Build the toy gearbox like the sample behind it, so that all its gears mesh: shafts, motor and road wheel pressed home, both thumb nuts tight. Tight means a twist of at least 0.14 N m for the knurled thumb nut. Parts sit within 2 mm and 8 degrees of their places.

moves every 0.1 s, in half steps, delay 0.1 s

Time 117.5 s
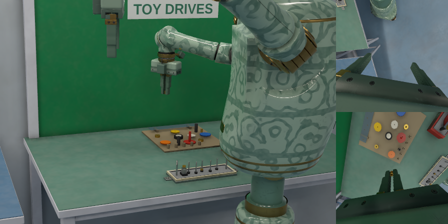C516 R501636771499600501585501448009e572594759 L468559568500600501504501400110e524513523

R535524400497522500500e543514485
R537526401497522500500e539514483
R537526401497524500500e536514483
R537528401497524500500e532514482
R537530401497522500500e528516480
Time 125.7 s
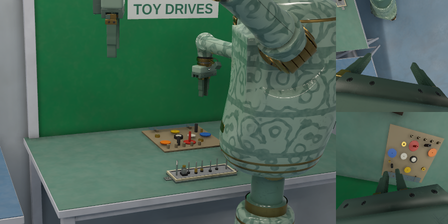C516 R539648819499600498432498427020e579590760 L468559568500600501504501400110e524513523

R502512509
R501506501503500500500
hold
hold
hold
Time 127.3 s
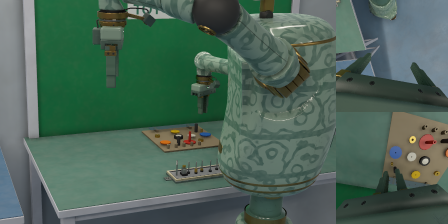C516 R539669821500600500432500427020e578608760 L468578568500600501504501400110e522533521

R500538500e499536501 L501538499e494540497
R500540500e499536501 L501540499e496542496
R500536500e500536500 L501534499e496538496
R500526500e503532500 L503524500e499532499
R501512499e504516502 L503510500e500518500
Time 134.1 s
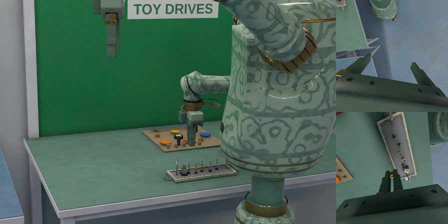C516 R521668709499600500531500405009e587614738 L468559568500600501504501400110e524513523

R496534471
R499524490500500500500
R500512497
R501504501
hold
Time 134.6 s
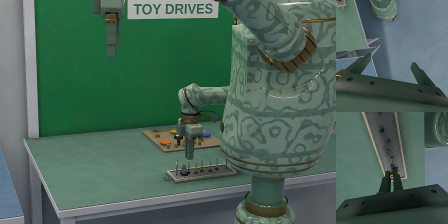C516 R521674703500600499536499407009e586616735 L468559568500600501504501400110e524513523

hold
R500500500
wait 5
R501502499
R503506500
R503508500
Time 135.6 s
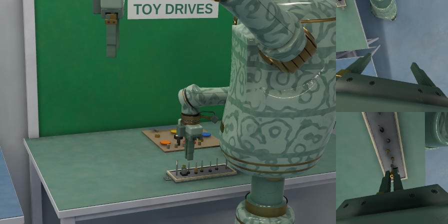C516 R521675703500600499536499407009e586616734 L468559568500600501504501400110e524513523

R503510500
R503510500
R500510500
R500510500
R500510500
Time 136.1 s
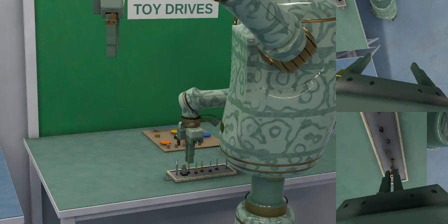C516 R521678703500600499536500407009e587617734 L468559568500600501504501400110e524513523

R500510500
R500508500
R500508500
R501510499
R501510499
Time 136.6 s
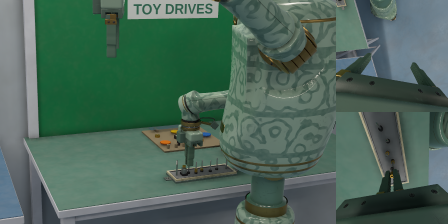C516 R521681703500600499536499407009e587617733 L468559568500600501504501400110e524513523

R500510500
R500510500
R500508500
R500508500
R500510500
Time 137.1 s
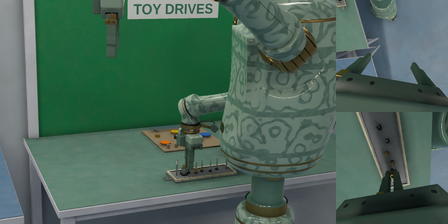C516 R521683703500600499536499407009e587617733 L468559568500600501504501400110e524513523

R500510500
R500508500
R501506501
hold
hold
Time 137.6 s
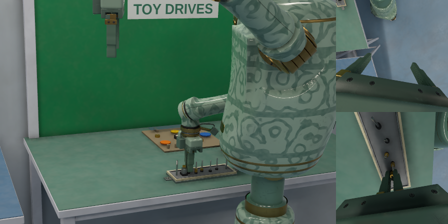C516 R521685703500600499536500407009e587618732 L468559568500600501504501400110e524513523

R500500500
hold
R500500500500500500511
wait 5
R500492500
R500482500
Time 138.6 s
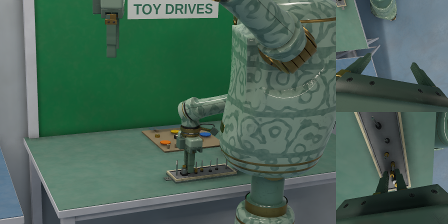C516 R521685703500600499536499407020e586618732 L468559568500600501504501400110e524513523

R500470500
R501456501
R502434511e505486517
R503420527e504476531
R505430558e506460548
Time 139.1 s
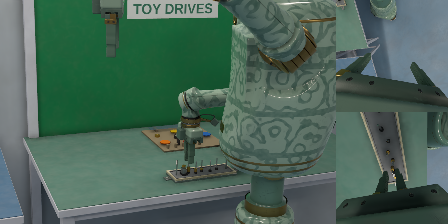C516 R521673705499600499536499407020e587614737 L468559568500600501504501400110e524513523

R505450585e516448556
R506470601e523446549
R507482605500498500505e527452535
R508492607e527462521
R509496608e523470514
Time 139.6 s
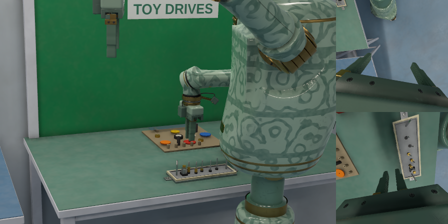C516 R522663729499600499537499407025e593601748 L468559568500600501504501400110e524513523

R509502608e517478509
R507506608e508486506
R507510608e500492506
R508512607501500499500e493496507
R510516605e486500508
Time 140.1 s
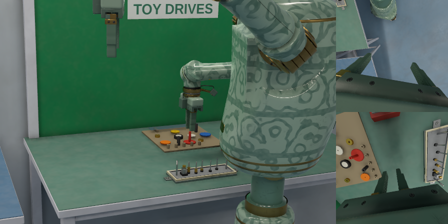C516 R524664758499600498537499407025e595598750 L468559568500600501504501400110e524513523

R508518604e478502509
R506524601e473506509
R506528592e467508508
R506530565
R504526537
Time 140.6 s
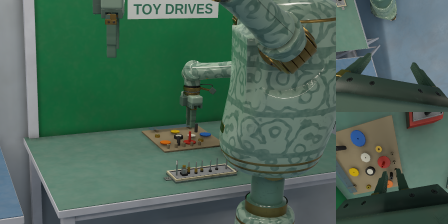C516 R525670785499600498537499407025e587599753 L468559568500600501504501400110e524513523

R504520516503498500500
R501512504
hold
hold
hold
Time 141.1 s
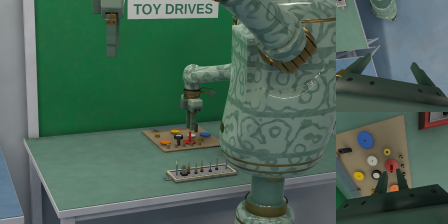C516 R525674788499600500538500407025e586600752 L468559568500600501504501400110e524513523

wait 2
R497508500
R496516501
R499522501
R500524500
R500518500
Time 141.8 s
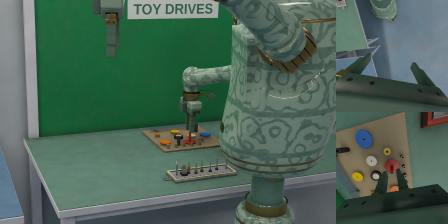C516 R525678788499600499538500407025e584602751 L468559568500600501504501400110e524513523

R500510500
hold
hold
R500500500500500500476
hold
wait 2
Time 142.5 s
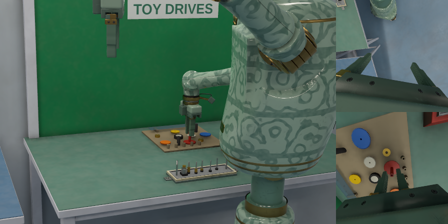C516 R525680788499600499538500407025e583603751 L468559568500600501504501400110e524513523

hold
hold
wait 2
R500486500
R502470496
R507450480
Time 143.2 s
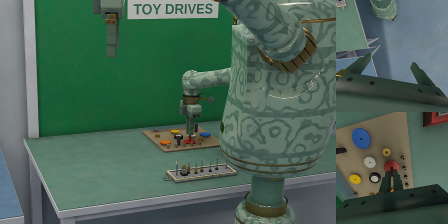C516 R524678788499600500538500407009e584601752 L468559568500600501504501400110e524513523

R512434462
R518438434e554478494
R525452412e557484483
R527466399e558488477
R529476395e553490475
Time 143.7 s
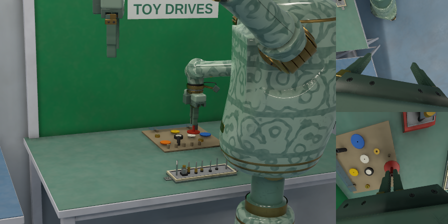C516 R529663772499600500538501407009e599596749 L468559568500600501504501400110e524513523

R530484394e548494472
R530488391e544496471
R530494391e538500471
R530498391e534506466
R530502391
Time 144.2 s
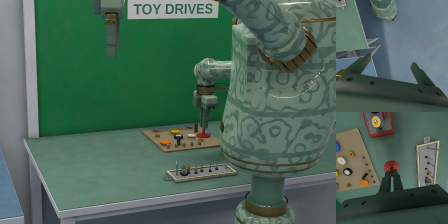C516 R537660744499600500538500407009e611595741 L468559568500600501504501400110e524513523

R529506392
R528510398e525518456
R527516405e521524449
R519520429
R510522458
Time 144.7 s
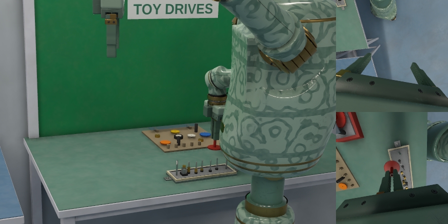C516 R545663717500600500537500407009e617600730 L468559568500600501504501400110e524513523

R505518482
R502512496
R500506500
hold
hold
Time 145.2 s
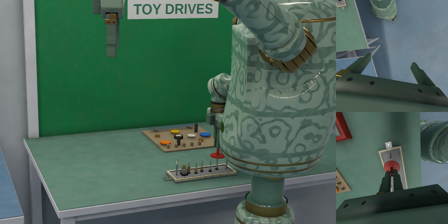C516 R546667713500600499538500407009e617601728 L468559568500600501504501400110e524513523

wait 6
R501502501
R500506503
R499508501
R500510500
R500510500
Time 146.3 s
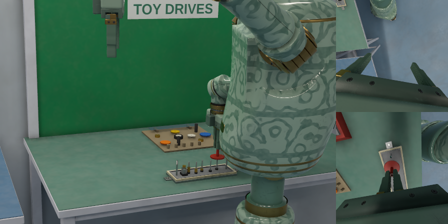C516 R546668714500600499538500407009e617602728 L468559568500600501504501400110e524513523

R500510500
R501510499
R503510500
R500510500
R500510500
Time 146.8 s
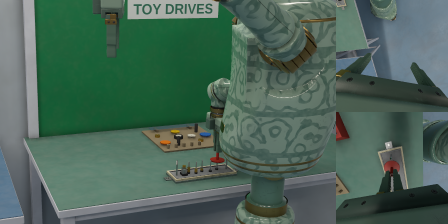C516 R546671714500600499538500407009e616602727 L468559568500600501504501400110e524513523

R500508500
R500508500
R500510500
R500510500
R500508500
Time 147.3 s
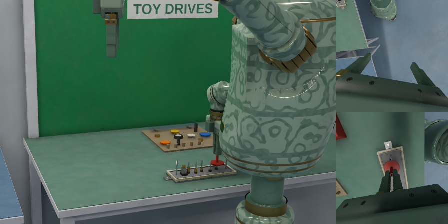C516 R546674714500600499538500407009e616603726 L468559568500600501504501400110e524513523

R500508500
R500510500
R500510500
R500510500
R501510501
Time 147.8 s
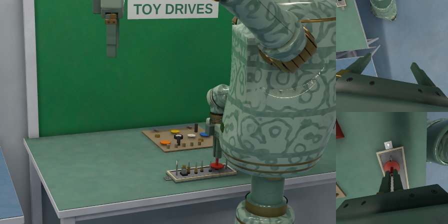C516 R546677714500600499538500407009e615604726 L468559568500600501504501400110e524513523

R501506501
R500502500
hold
hold
R501500499500500500511
hold
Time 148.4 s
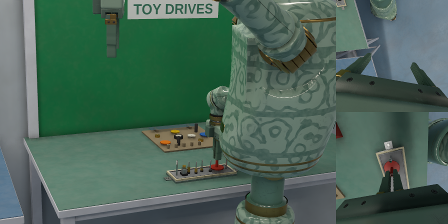C516 R546678714500600499538500407017e615604726 L468559568500600501504501400110e524513523

hold
hold
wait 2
R500480500e506496497
R500460506e508490506
R499450534e506476527
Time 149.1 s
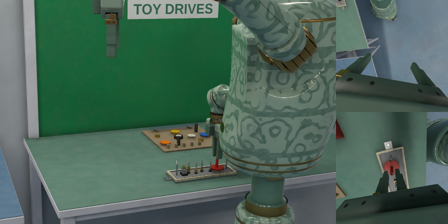C516 R546673714500600499538500407020e616603726 L468559568500600501504501400110e524513523

R497452565e502464544
R497468592e501458551
R498488608e497462547
R498498613e493476534
R496500615500500500540e491500511
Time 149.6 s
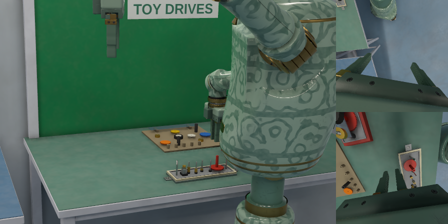C516 R545667738500600499538499407020e616594738 L468559568500600501504501400110e524513523

R496504615e486510508
R498508613e478504520
R498510613e472500529
R498512613e466500531
R498514613503498500500e460504531
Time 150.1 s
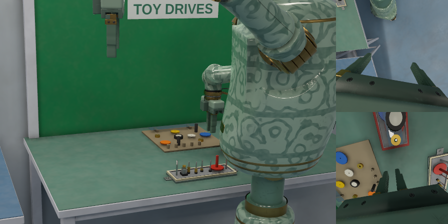C516 R544669769500600498538499407044e609595743 L468559568500600501504501400110e524513523

R498516613e453506532
R497518612e445508532
R497520612
R498526608
R499532599
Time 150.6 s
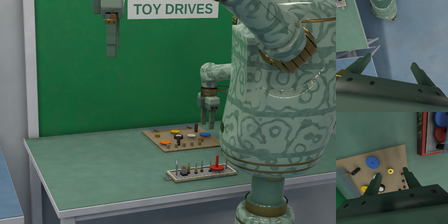C516 R542674799499600499538499408060e592597752 L468559568500600501504501400110e524513523

R500532574
R501530545
R502524520
R501514504
hold
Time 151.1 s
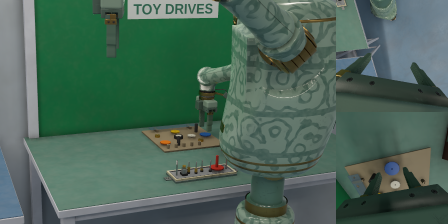C516 R542681810499600499538500408060e580598755 L468559568500600501504501400110e524513523

R500502500
hold
R500500500
hold
hold
R501508499
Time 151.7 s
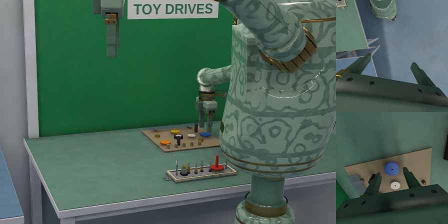C516 R542681810499600500538500408060e579599755 L468559568500600501504501400110e524513523

R503518500
R501526501
R500526500
R500520500
R503510500
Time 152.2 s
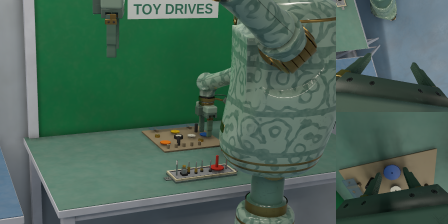C516 R542687810499600499538500408060e575601754 L468559568500600501504501400110e524513523

R500504500
hold
hold
R501498499500500500460
R501498499500500500460
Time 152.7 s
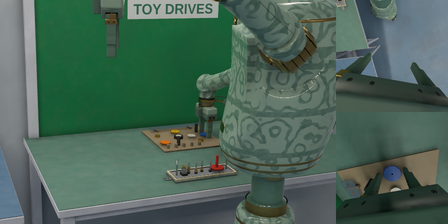C516 R542688810499600500538500408045e575601754 L468559568500600501504501400110e524513523

R500500500500500500460
R500500500500500500490
R500500500500500500490
R500500500500500500490
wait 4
R501488499
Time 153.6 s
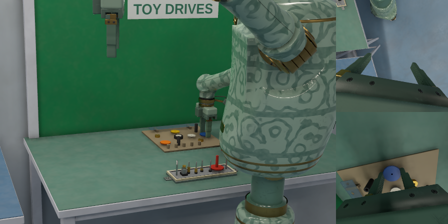C516 R542688810499600500538500408044e574601754 L468559568500600501504501400110e524513523

R500476492
R499464469500496500500
R498458439499494501500
R498460415499494501500
R497468402497494500500
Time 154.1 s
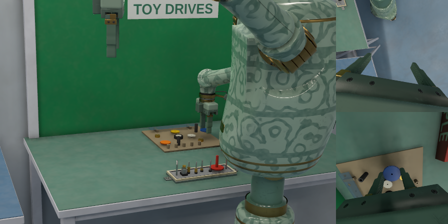C516 R542679799499600500541501409044e591598752 L468559568500600501504501400110e524513523

R496476395497494500500e565494470
R496480392497494500500e555498468
R496482392499494501500e547498471
R498484394499494501500e539496475
R496488392497494500500e532500476
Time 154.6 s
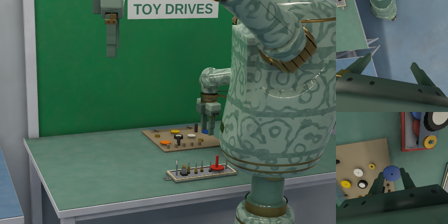C516 R541673771499600500546501411044e606597744 L468559568500600501504501400110e524513523

R496490392499494499500e527502476
R496490392499494499500e521504475
R496490392499492501500e517506477
R496492392499492501500e511512476
R495494394500494500500e507520475
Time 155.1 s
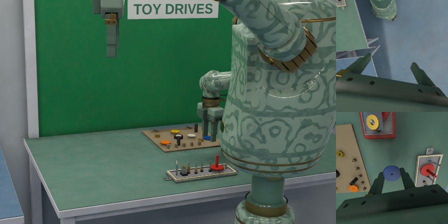C516 R541671742499600500552500415044e612598738 L468559568500600501504501400110e524513523

R495496394500494500500e500524473
R496500395497494500500e497528470
R497502399497494500500e494532464
R497508405500494500500
R497512432500496500500
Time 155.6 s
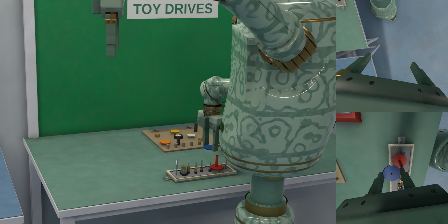C516 R540671714499600500557501418044e611606728 L468559568500600501504501400110e524513523

R498516459
R499516482
R502510496
R501504501
hold
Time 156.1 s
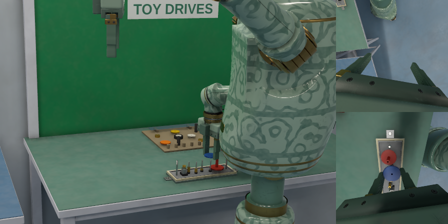C516 R540674708499600500557500418044e610609725 L468559568500600501504501400110e524513523

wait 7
R500502500
R501506499
R501510499
R501510499
R500510500
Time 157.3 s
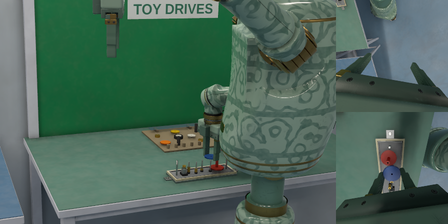C516 R540676708499600500557500418044e610609725 L468559568500600501504501400110e524513523

R500510500
R500510500
R500510500
R500510500
R500510500
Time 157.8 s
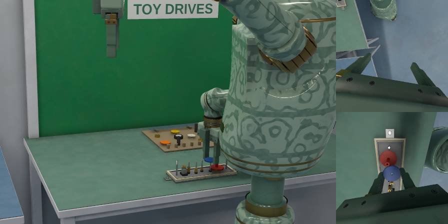C516 R540679708499600500557500418044e610610725 L468559568500600501504501400110e524513523

R500510500
R500508500
R500508500
R500510500
R500510500
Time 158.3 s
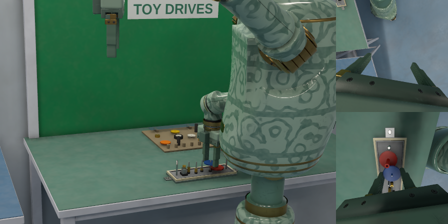C516 R540681708499600500557500418044e609610725 L468559568500600501504501400110e524513523

R500508500
R501510499
R501510499
R500508500
R500508500
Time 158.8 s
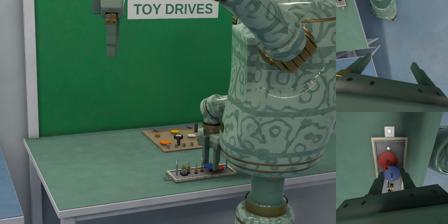C516 R540684708499600500557500418044e609611724 L468559568500600501504501400110e524513523

R501508501
hold
R500500500
hold
hold
R500500500500500500510
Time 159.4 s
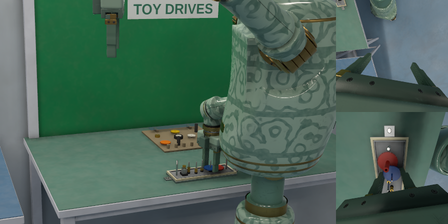C516 R540685708499600500557500418044e609611724 L468559568500600501504501400110e524513523

hold
hold
R500498500
hold
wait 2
R500484500
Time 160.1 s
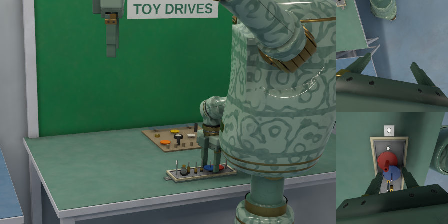C516 R540685708499600500557500418054e609611724 L468559568500600501504501400110e524513523

R498466504
R491448522
R478440544500502500500e489490529
R463452569500510500500e474496537
R452472590500516500500e463500542
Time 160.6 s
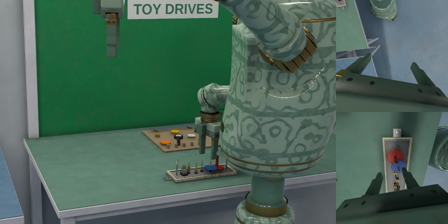C516 R535673717499600500554500416054e607609730 L468559568500600501504501400110e524513523

R448486600500520500500e453500543
R446494601500522500500e450502540
R446500601500522500500e446502536
R448502600500520500500e445502532
R448506600503520500500e442504529
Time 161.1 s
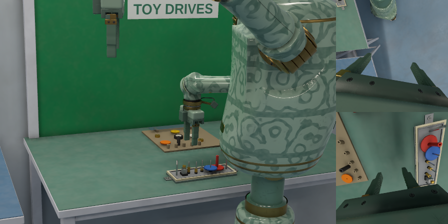C516 R520672744500600499537499407054e593609741 L468559568500600501504501400110e524513523

R448508600503520500500e438504527
R448512600500522500500e434502523
R449514598501522501500e428502520
R449520595503520500500e424502515
R454524589503518500500
